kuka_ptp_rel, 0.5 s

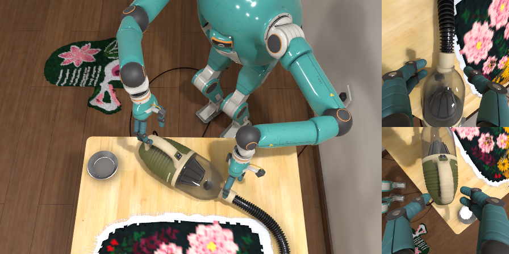R joints 121 15 -48 49 80 -91 45, 600 153 228, 8 35 -93, 97 19 16, 57, tips 0 -38 145, 12 36 146, -12 36 146. L joints 50 87 -10 110 73 -90 -132, 522 434 122, 31 14 -94, 91 23 34, 72, tips 0 45 146, 12 -44 147, -12 -44 147. Torso joints 369. Camera 878 610 1354, -30 -31 -90, -72 70 0

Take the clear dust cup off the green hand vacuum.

R: PTP_REL {A1 -1.19, A2 -1.12, A3 -0.23, A4 -1.11, A5 -0.84, A6 2.01, A7 -0.85}
R: GRIP(47.4)
R: SET_thumb({thumb_x 0.0, thumb_y 4.8, thumb_z -0.1})
R: SET_index({index_x 0.0, index_y -5.4, index_z 0.0})
R: SET_middle({middle_x 0.0, middle_y -5.4, middle_z 0.0})
L: PTP_REL {A1 0.15, A2 -1.83, A3 -1.88, A4 -1.79, A5 -2.20, A6 1.42, A7 -0.99}
L: GRIP(57.2)
L: SET_thumb({thumb_x 0.0, thumb_y -5.1, thumb_z -0.3})
L: SET_index({index_x 0.0, index_y 10.3, index_z 0.0})
L: SET_middle({middle_x 0.0, middle_y 10.4, middle_z 0.0})
